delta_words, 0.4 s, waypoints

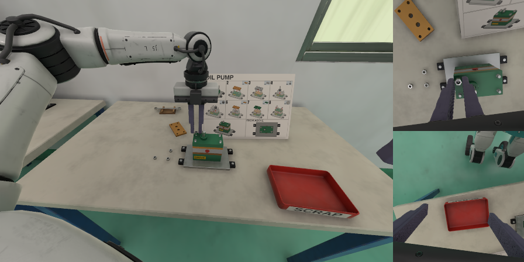R 370 157 112, -1 100 0, -92 -1 40, 128. L -1 296 386, 0 100 0, 100 0 -4, 17. Base. Head 24 38. Camera 430, 0 62 78, 100 0 0

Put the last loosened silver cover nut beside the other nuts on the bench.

R right 0 L right 0 cw 50 open 4 E500500
